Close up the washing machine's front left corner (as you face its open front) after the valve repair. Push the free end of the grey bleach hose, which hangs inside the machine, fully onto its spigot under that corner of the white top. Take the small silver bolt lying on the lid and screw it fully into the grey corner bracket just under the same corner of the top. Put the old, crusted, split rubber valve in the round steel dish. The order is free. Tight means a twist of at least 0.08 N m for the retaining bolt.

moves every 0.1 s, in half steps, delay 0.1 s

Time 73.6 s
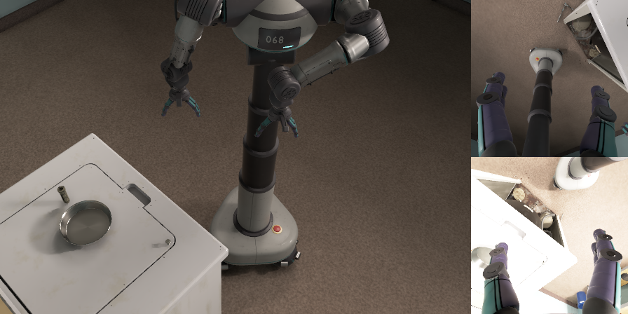C552 R473744489500600500600500506083t500450596i508549597m492549597e491648482 L539728457500600500400500494083t500550596i508451597m492451597e586665479

hold
R479488493495508502500t500504500i500496500m500496500 L523494514
R445472482489520506500t500507500i500493500m500493500 L558486533
R424464475484526508500t500510500i500490500m500490500 L579480544
R419460475482528508500t500510500i500490500m500490500 L585478546
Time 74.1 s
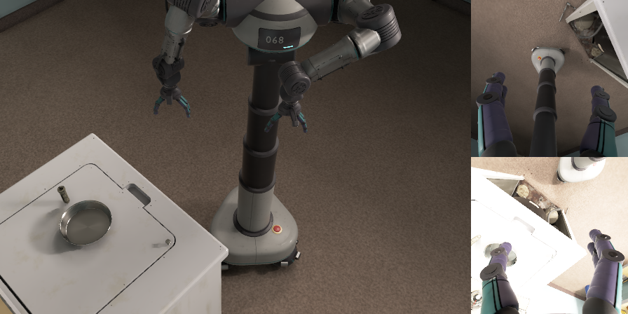C552 R463739485496600493600504494074t500457596i508542597m492542597e482643488 L549725462500600500400500494083t500550596i508451597m492451597e597661482

R417460475484528508500t500509500i500489500m500489500e460476540 L585478546
R418460473484530508500t500507500i500489500m500489500e491490516 L585480546
R419460471484530508500t500506500i500490500m500490500 L586480544
R421460472484528508500t500505500i500496500m500496500 L586478544
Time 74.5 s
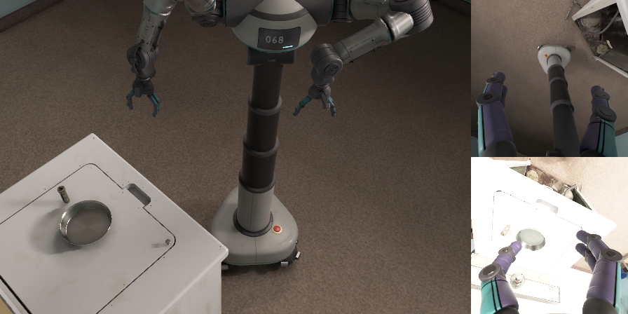C552 R444730479487598482595507471051t500467597i508529597m492529597e477640492 L568721472500600500400500494083t500550596i508451597m492451597e616657493

R420460473484528508500t500506500i500496500m500496500 L583478545
R418460473483528510500t500499500i500499500m500499500 L582480547
R418462473481528509500t500509499i500488498m500488498 L583480545
R420462473482530508500t500499500i500499500m500499500 L584478543
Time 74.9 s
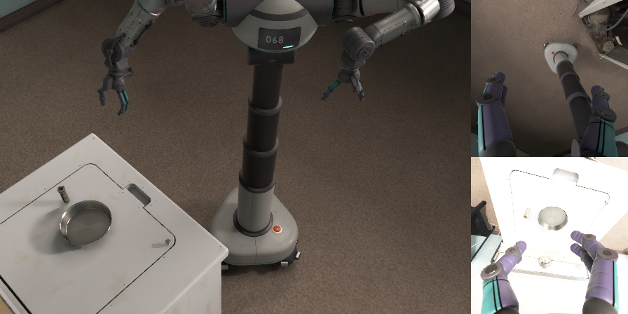C552 R426721473476593473586508450043t500471597i508525597m492525597e476642491 L587716482500600500400500494083t500550596i508451597m492451597e634661511

R421460472484530508500t500502500 L562484534
R419460471484528508500t500507499i500499500m500499500 L526494515
R417462470482528508500t500502500i500502500m500502500
R417464470482528508500
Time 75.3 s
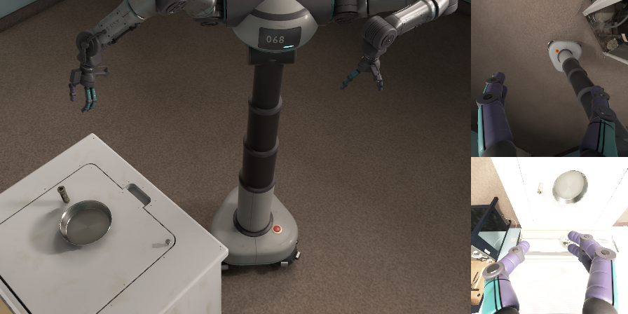C552 R408713466464588468572505431035t500476596i508523597m492523597e471648487 L595714486500600500400500494083t500550596i508451597m492451597e640666520

R420462473483528510500
R422460474483528510500t500499500
R443472481487520505500
R475488492495510502500
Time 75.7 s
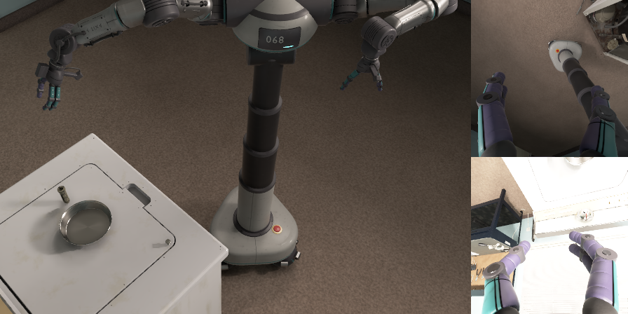C552 R392705461452581467558500418039t500474596i508525597m492525597e465655486 L595714486500600500400500494083t500550596i508451597m492451597e639666520

R494496498
hold
R502500501
R500502500 L499502502
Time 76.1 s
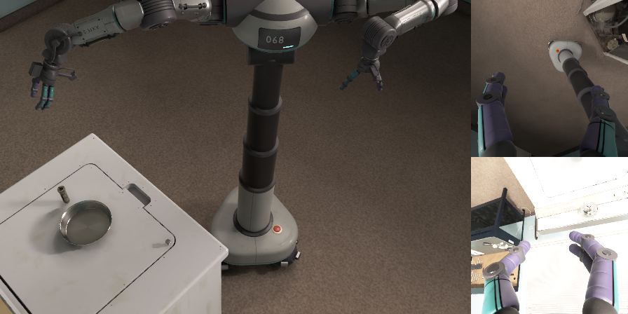C552 R391705461451581467556500417040t500474596i508525597m492525597e465655485 L595714486500600500400500494083t500550596i508451597m492451597e639666520

R500508500e498502506 L499508502e500510500
R500516500e498510506 L500516500e500518500
R502522501e499522502 L500522500e500524500
R500530500e500530500 L500530500e500532500
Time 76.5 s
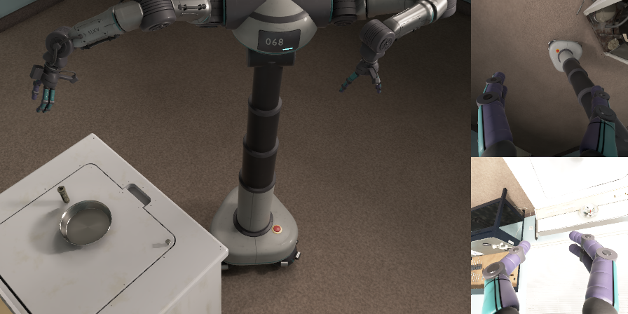C552 R391708461451581467556500417040t500474596i508525597m492525597e464658486 L595718486500600500400500494083t500550596i508451597m492451597e639670520

R500538500e500538500 L500536500e500538500
R499544502e500542500 L500542500e500542500
R499548502e498544499 L500550500e501544498
R500546500e498542499 L500548500e501542498
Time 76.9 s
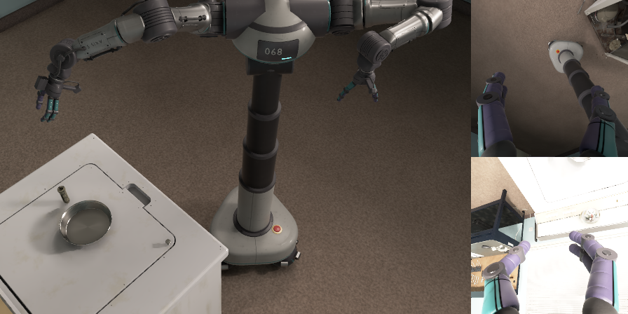C552 R391718461452581467556500417040t500474596i508525597m492525597e464667486 L595727486500600500400500494083t500550596i508451597m492451597e640679519

R500544500e500540500 L500542500e500540500
R500540500e500540500 L500540500e500540500
R500538500e500540500 L499540502e500540500
R502536501e502538501 L499536502e499538502
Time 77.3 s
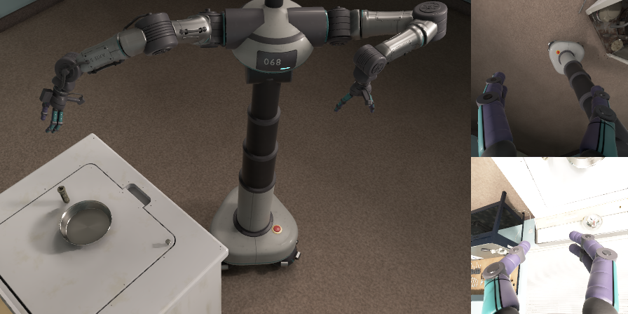C552 R391727461451581467556500417040t500474596i508525597m492525597e464676486 L595737486500600500400500494083t500550596i508451597m492451597e640688519

R501542503e500542500 L500540500e500542500
R499540502e500542500 L500542500e500542500
R500540500e500542500 L500540500e500542500
R500542500e500542500 L500542500e500542500
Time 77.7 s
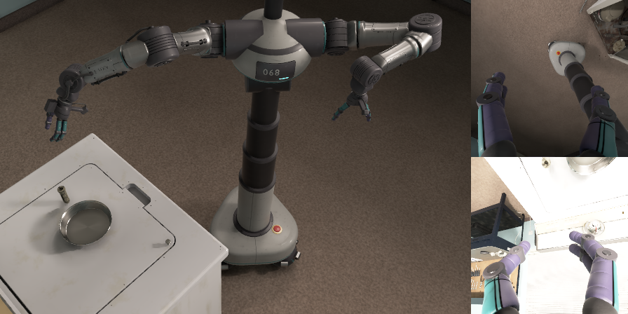C552 R391737461452581467556500417040t500474596i508525597m492525597e464686486 L595746486500600500400500494083t500550596i508451597m492451597e639697519

R500540500e500542500 L500540500e500542500
R500542500e500542500 L500540500e500542500
R500540500e500542500 L502540501e500542500
R500540500e500542500 L501542503e500542500
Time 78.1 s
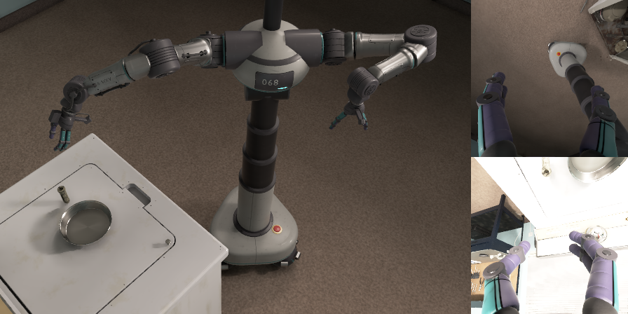C552 R391746461452581467556500417040t500474596i508525597m492525597e464695486 L595755486500600500400500494083t500550596i508451597m492451597e640707519

R500540500e500540500 L499540502e500540500
R499542502e500540500 L500540500e500540500
R499538502e500540500 L500540500e500540500
R500538500e500540500 L500540500e500540500
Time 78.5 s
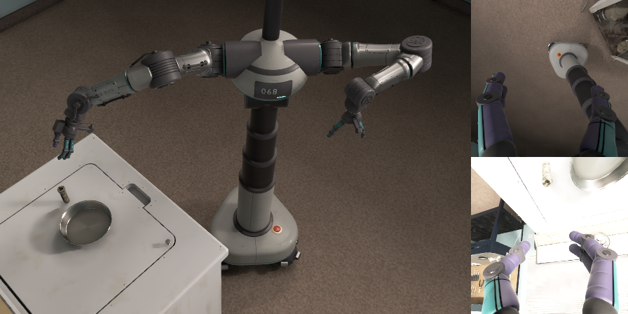C552 R391755461452581467556500417040t500474596i508525597m492525597e464704486 L595765486500600500400500494083t500550596i508451597m492451597e640716519

R500538500e500538500 L500538500e500540500
R500538500e500538500 L500538500e500538500
R500538500e500538500 L500538500e500538500
R500538500e500538500 L500538500e500538500
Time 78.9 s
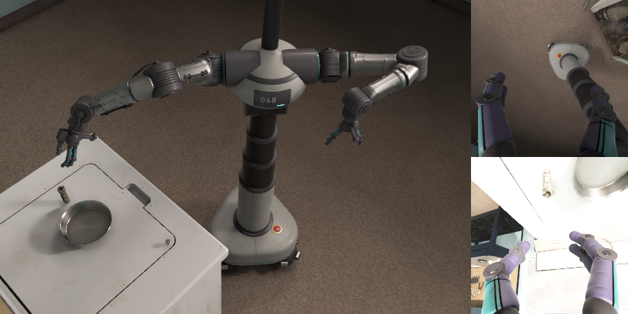C552 R391764461451581467556500417040t500474596i508525597m492525597e464713486 L595773486500600500400500494083t500550596i508451597m492451597e640724519

R502538501e500538500 L500536500e500538500
R502538501e502540501 L500536500e500538500
R500538500e500542500 L499540502e500542500
R500540500e500542500 L499542502e500542500
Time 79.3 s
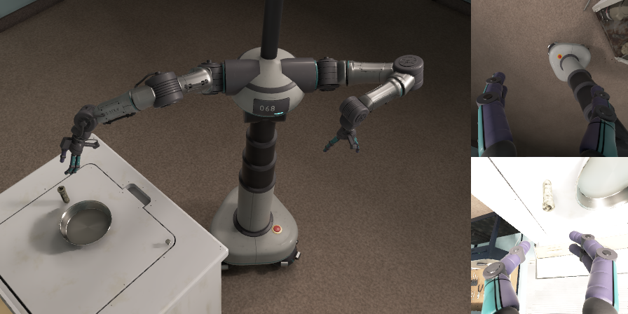C552 R391773461452581467556500417040t500474596i508525597m492525597e464722486 L595782486500600500400500494083t500550596i508451597m492451597e639733519

R499542502e500542500 L500542500e500542500
R499538502e500540500 L500538500e500540500
R500530500e502538501 L500530500e499538502
R500522500e502532501 L500522500e499532502
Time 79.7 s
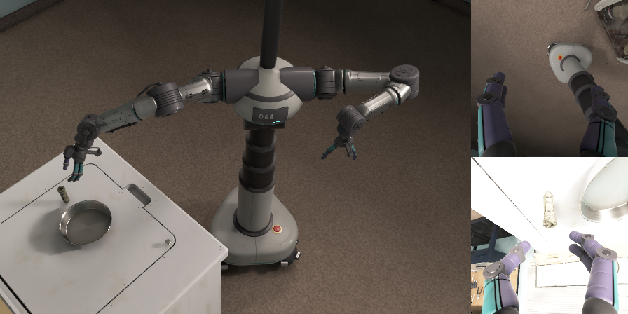C552 R391781461451581467556500417040t500474596i508525597m492525597e464731486 L595790486500600500400500494083t500550596i508451597m492451597e639742519

R500516500e502520501 L502516501e499520502
R500508500e500508500 Le500508500
L499504502
hold
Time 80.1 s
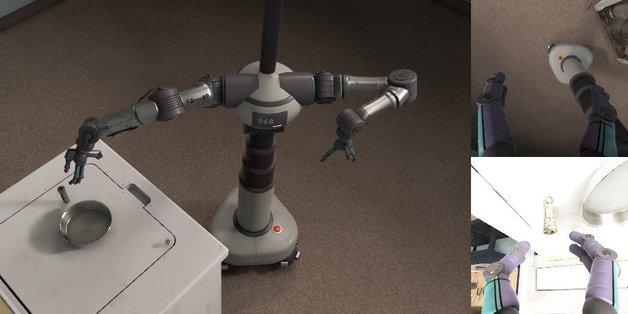C552 R391783461451581467556500417040t500474596i508525597m492525597e464733486 L595792486500600500400500494083t500550596i508451597m492451597e639745520

hold
R498506499t500501500i500499500m500499500 L500500500
R486524492t500503500i500498500m500498500
R475544483t500508498i500494499m500494499
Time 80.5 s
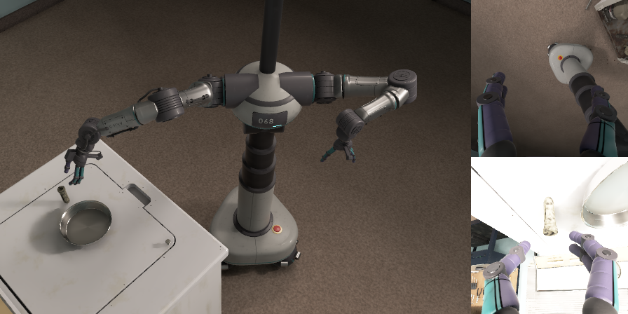C552 R390785460451581467556500417038t500475596i508525597m492525597e463735486 L595793487500600500400500494083t500550596i508451597m492451597e639745520

R472548484t500502500i500498500m500498500
R476542486t500499500
R481532488i500502500m500502500
R486524492t500498500
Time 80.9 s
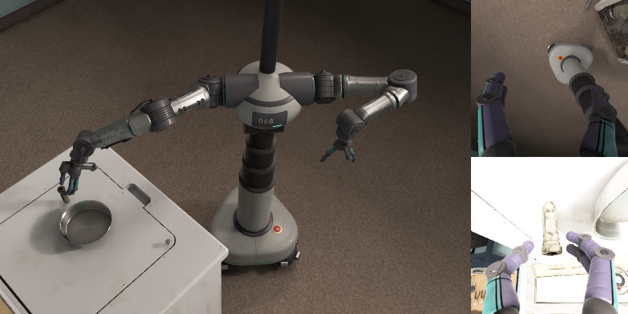C552 R384795457451581467556500417034t500477596i508522597m492522597e457745485 L595793486500600500400500494083t500550596i508451597m492451597e639745520

R493514495
R498504499498500499500
hold
R500498500
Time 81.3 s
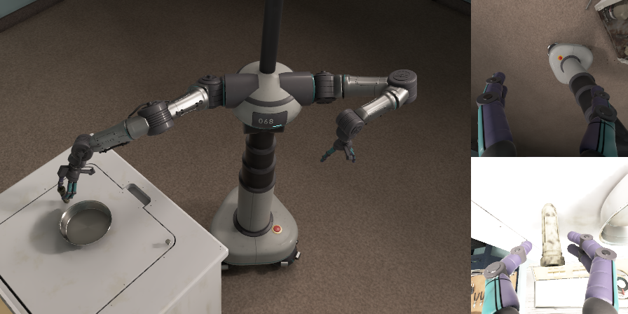C552 R383796456452581467556499417036t500476596i508523597m492523597e455747486 L595793487500600500400500494083t500550596i508451597m492451597e639745520

Rt500502500i500498500m500498500
Rt500505500i500495500m500495500
Rt500508500i500492500m500492500
Rt500510500i500489500m500489500
Rt500504499i500497500m500497500
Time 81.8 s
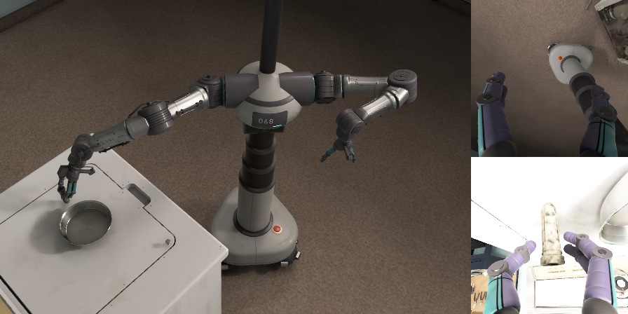C552 R383796456452581467556499417022t500483596i508517597m492517597e455747486 L595793486500600500400500494083t500550596i508451597m492451597e639745520

Rt500501500
Rt500502500i500498500m500498500
Rt500501500i500498500m500498500
Rt500506498i500495499m500495499
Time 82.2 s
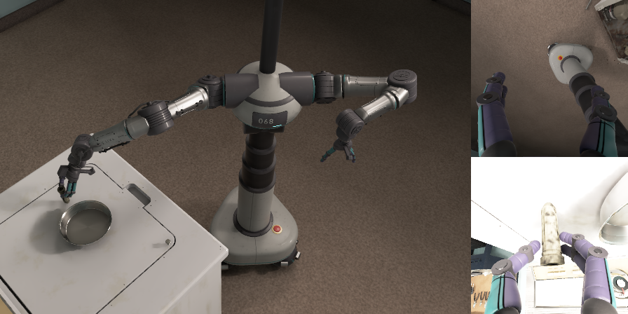C552 R383796456452581467556499417017t500486596i508514597m492514597e455747486 L595793486500600500400500494083t500550596i508451597m492451597e639745520

Rt500502500i500498500m500498500
Rt500502500
Rt500506498i500494498m500495498
Rt500511496i500491497m500491497
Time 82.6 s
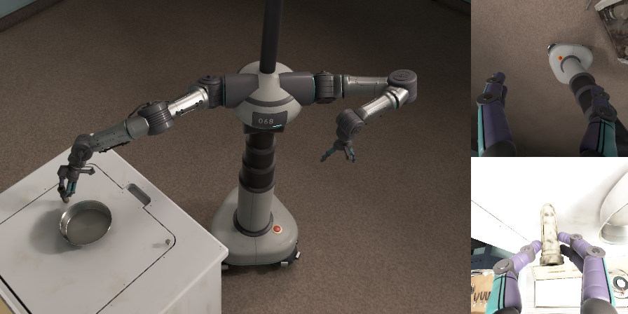C552 R383796456452581467556499417015t500487596i508513597m492513597e455747486 L595793486500600500400500494083t500550596i508451597m492451597e639745520

Rt500511495i500491497
Rt500512495i500490497m500491497
Rt500507498i500493498m500495499
Rt500507498
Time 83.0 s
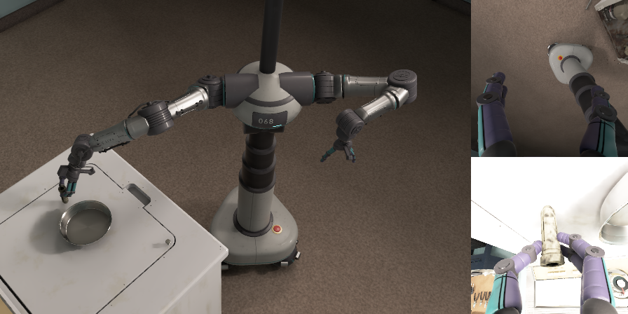C552 R383796456452581467556499417012t500488595i508513597m492512596e455747486 L595793486500600500400500494083t500550596i508451597m492451597e639745520

hold
hold
R500462500
R503424499t500506497i500494498
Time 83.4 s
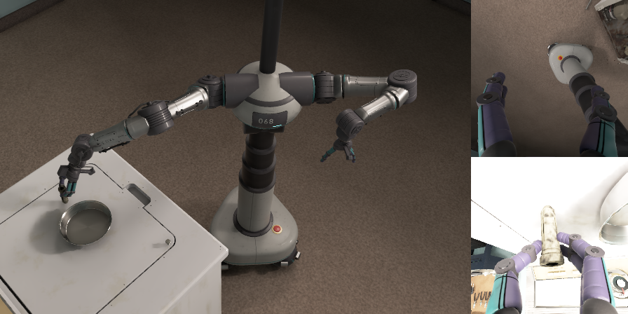C552 R383793456452581466556499417013t500488596i508513597m492512597e456745486 L595793486500600500400500494083t500550596i508451597m492451597e639745520

R519418491502496501500m500496498
R540432477503490499500t500506498
R558456465501486498500t500507498
R569480459502482496500i500493498m500495499
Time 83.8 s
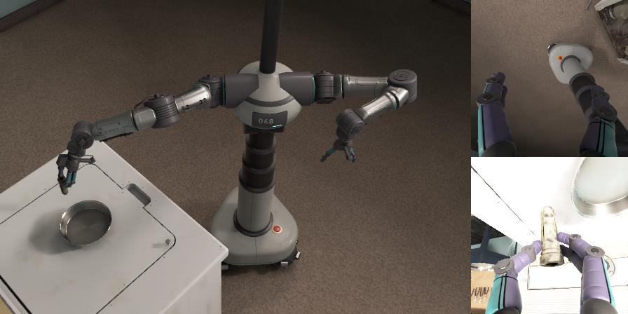C552 R391779451455582464562500421013t500488596i508513597m492512596e463737484 L595793486500600500400500494083t500550596i508451597m492451597e639745520

R575492455503480497500t500508497
R575498455503480497500
R564516461503484497500m500495498e537490489
R549534470502488496500
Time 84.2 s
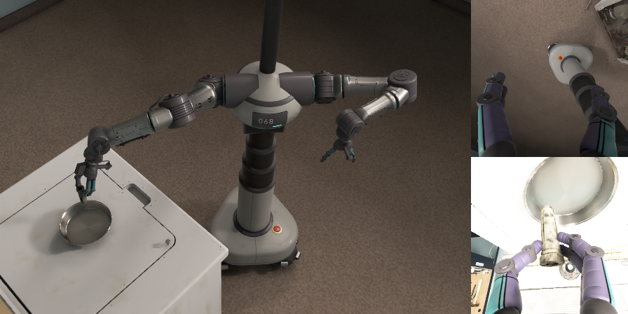C552 R407779441462583460572500431013t500488596i508513597m492512597e473734481 L595793486500600500400500494083t500550596i508451597m492451597e639745520

R528526485t500506498i500494498
R508508497500498500500m500496499
hold
R500500500
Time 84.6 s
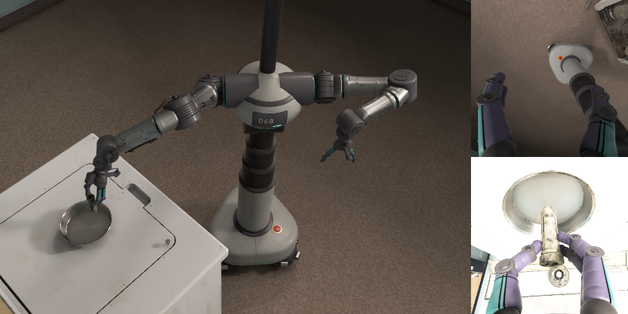C552 R410782439464584459574500433013t500488596i508513597m492512597e475734480 L595793487500600500400500494083t500550596i508451597m492451597e639745520

R499502497
R489512489
R479522478
R473528471
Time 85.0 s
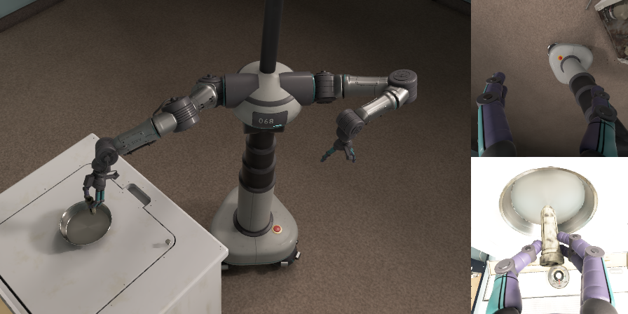C552 R408785437464584459574500433013t500488596i508513597m492512597e472738479 L595793487500600500400500494083t500550596i508451597m492451597e639745520

R474528470
R477526473
R479522476
R483518482
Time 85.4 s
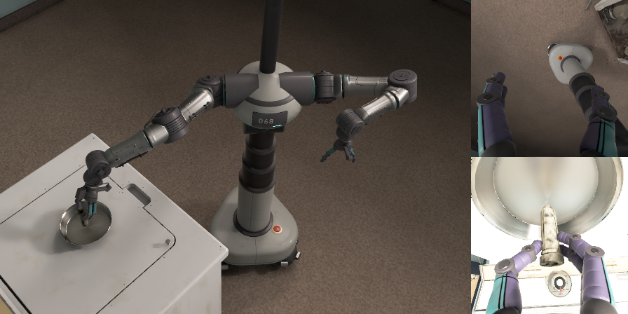C552 R403791431464584459574500433013t500488596i508513597m492512597e464749479 L595793486500600500400500494083t500550596i508451597m492451597e639745520

R489514489
R500510504
R511508522
R515512526
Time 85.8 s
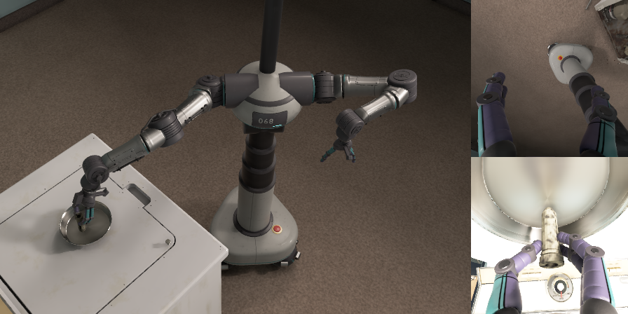C552 R403793431464584459574500433012t500488596i508513597m492511596e464749479 L595793487500600500400500494083t500550596i508451597m492451597e639745520

R517516522t500507497i500493498
R518518520t500505498i500494498m500499500
R518520518t500506498i500493498
R515522515t500504499i500493498
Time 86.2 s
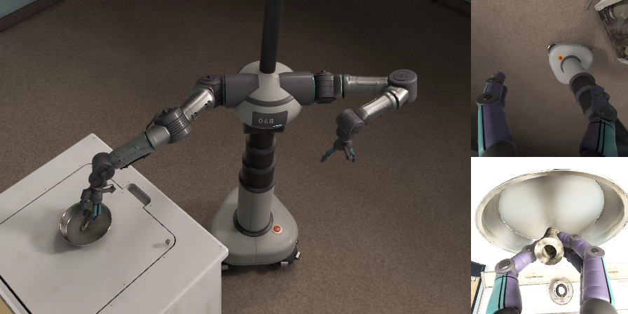C552 R407797436464584459574500433012t500489595i508513597m492510596e469745478 L595793487500600500400500494083t500550596i508451597m492451597e639745520

R510524513
R508528512i500494498
R507528509i500495498
R503516503t500504498
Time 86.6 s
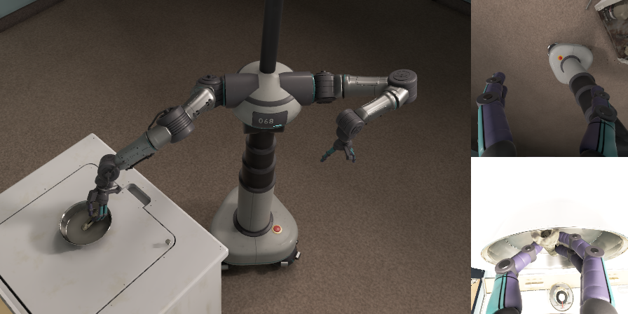C552 R409803438463583459574500433013t500488596i508513597m492512596e470744477 L595793487500600500400500494083t500550596i508451597m492451597e639745520

hold
Rt500507497i500493498m500496499
R499508502t500511496i500491497m500493498
Ri500490496
Rt500509497i500492497m500494499
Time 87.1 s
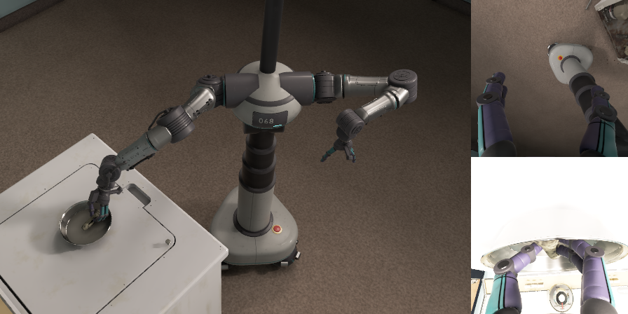C552 R409803438463583459574500433012t500488595i508512597m492512596e470744477 L595793487500600500400500494083t500550596i508451597m492451597e639745520

Rt500503499i500498499m500498500
Rt500499500i500501500m500501500
Rt500499500
Rt500499500i500501500
Rt500499500m500501500
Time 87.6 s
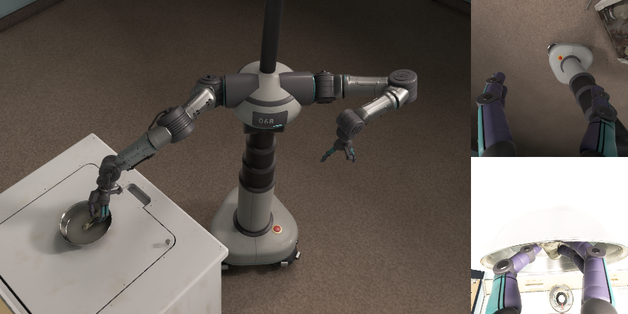C552 R409803438463583459574500433015t500487595i508513596m492514596e470744477 L595793487500600500400500494083t500550596i508451597m492451597e639745520

Rt500497500i500504500m500503500
Rt500492500i500509501m500507501
Rt500493500i500510501m500508501
R500504500i500510501m500505500
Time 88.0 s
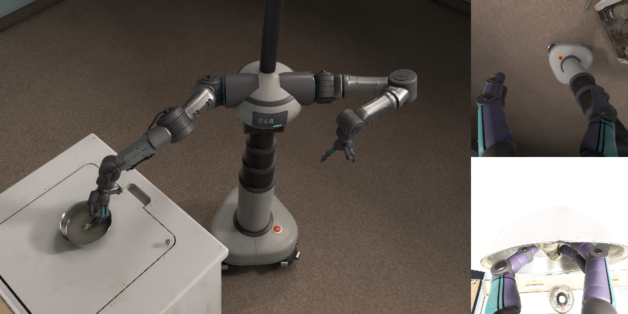C552 R409803438464584459574499433023t500482596i508515595m492518596e470744477 L595793487500600500400500494083t500550596i508451597m492451597e639745520

Ri500511501m500502500
Ri500511502
Ri500511502
hold
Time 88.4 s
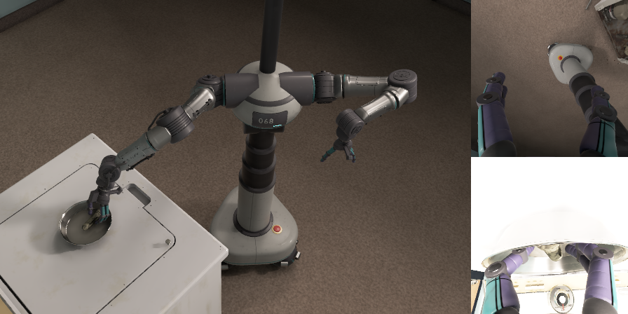C552 R409803439464584459574499433030t500479595i508519595m492521596e470744477 L595793487500600500400500494083t500550596i508451597m492451597e639745520

Ri500511502
Rt500500501i500511503
Ri500511503
R501498498
R507466503
R517434507
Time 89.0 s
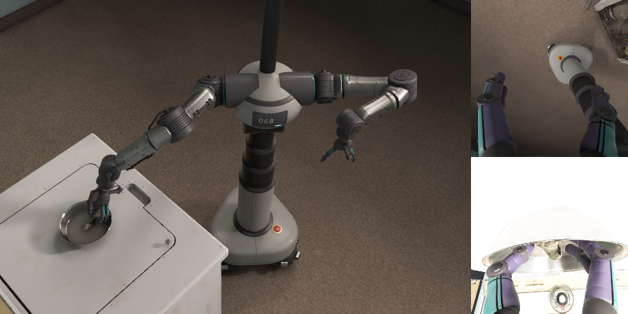C552 R409800439464584459574500433035t500479596i508528598m492521596e471742478 L595793486500600500400500494083t500550596i508451597m492451597e639745520

R534430506496492498500i500496499
R552448500493484495500i500492499e528442522
R566472493492476492500
R576492488490472492500
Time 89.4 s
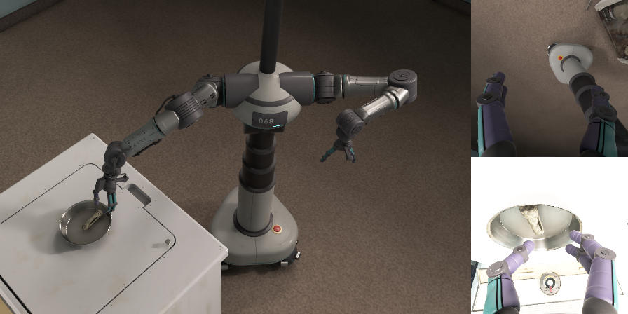C552 R420789438472583452581494442032t500479596i508523597m492521596e478730482 L595793486500600500400500494083t500550596i508451597m492451597e639745520

R583500487490470492500
R586502486491470490500
R584502485491470490500
R584502485489470491500
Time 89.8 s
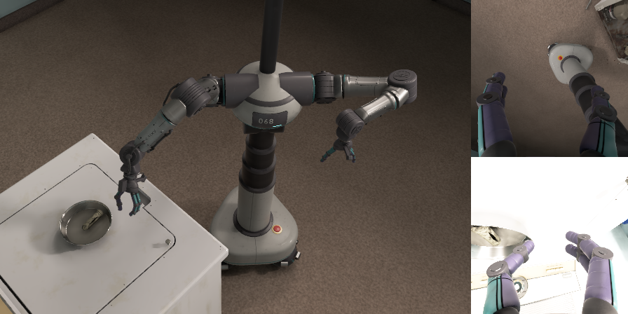C552 R439789435490580441592485463031t500479596i508522597m492521596e482724486 L595793486500600500400500494083t500550596i508451597m492451597e639745520

R584504485489472491500
R582506484491472490500
R573516480490474492500
R560526480492478492500
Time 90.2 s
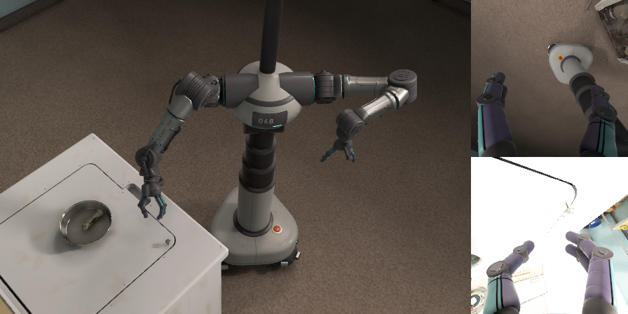C552 R458791431508575435596476484031t500479596i508522597m492521596e484722487 L595793487500600500400500494083t500550596i508451597m492451597e639745520

R537536483
R514538486498496499500
R504522491
hold
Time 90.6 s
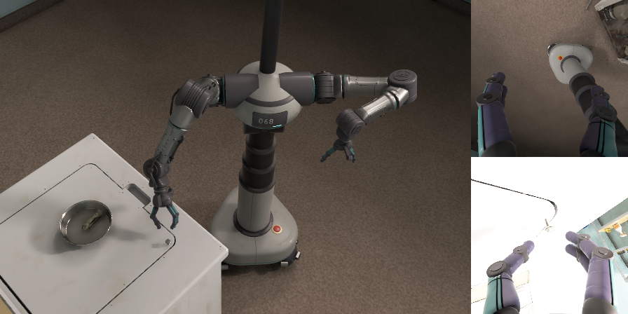C552 R463798427513574434596475490031t500479596i508522597m492521596e484726484 L595793486500600500400500494083t500550596i508451597m492451597e639745520

R499500502
hold
R499502497t500503499i500497499m500499500
R501508483501502498500t500502499i500498499
R502516468t500506499i500495499m500496500
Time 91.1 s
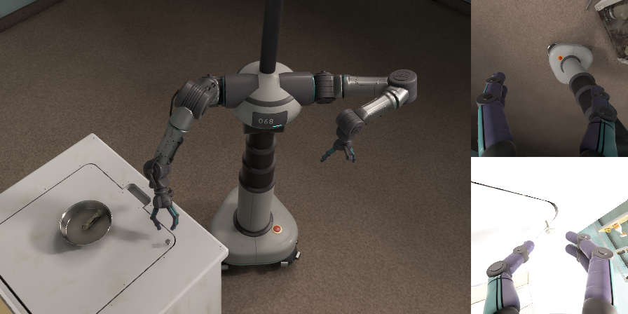C552 R463799427513574434596474490029t500480596i508520597m492521596e483727483 L595793487500600500400500494083t500550596i508451597m492451597e639745520

R501520470500502500500t500501500i500499500m500499500
R503518477
R504514484500502500500t500504499i500496499m500496499
R502512490t500500501i500499500m500499500
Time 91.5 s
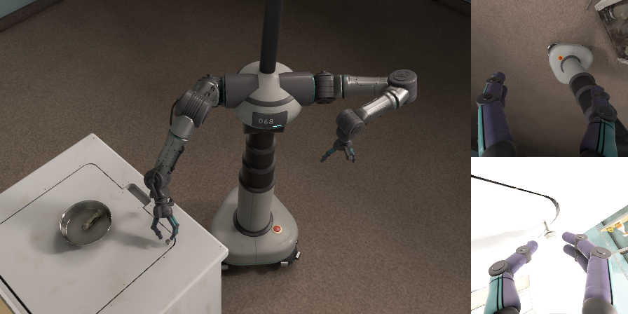C552 R463803421512574434596474489025t500482596i508518596m492519596e483732479 L595793486500600500400500494083t500550596i508451597m492451597e639745520

Rt500502500i500498500m500498500
Rt500498501i500501501m500500501
R500500500
hold
Rt500499500
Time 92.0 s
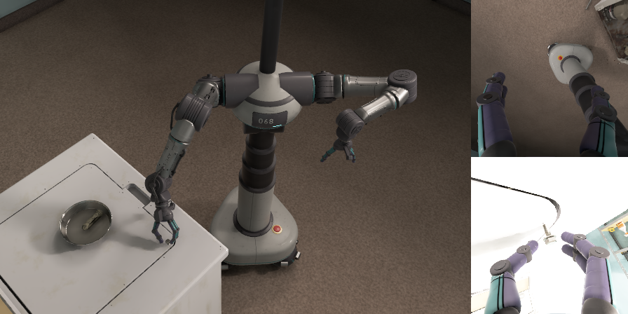C552 R463804420512574434596474488024t500482596i508517597m492517597e483733479 L595793486500600500400500494083t500550596i508451597m492451597e639745520

hold
Rt500505500i500496500
Rt500507499i500494499
Rt500507499i500494499
Rt500508498i500494498
Rt500507498i500494498
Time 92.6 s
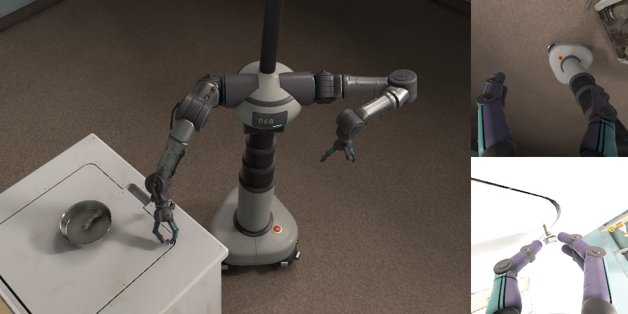C552 R463804420512574434596474488015t500489596i508512596m492517597e483733479 L595793486500600500400500494083t500550596i508451597m492451597e639745520

Rt500507498i500494498
Rt500506498i500494498
Rt500506498
Rt500506498
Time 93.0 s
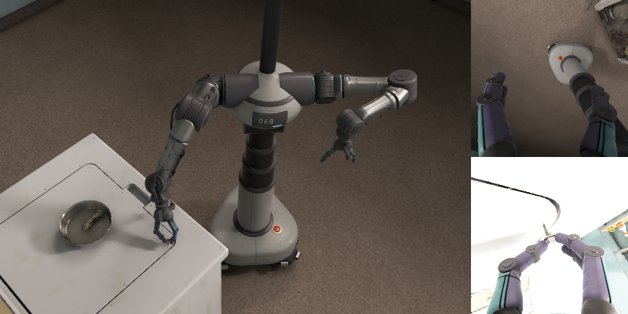C552 R463804420512574434596474488009t500493595i508511596m492517597e483733479 L595793486500600500400500494083t500550596i508451597m492451597e639745520

hold
hold
R500488500i500493497
R504474502501500498500
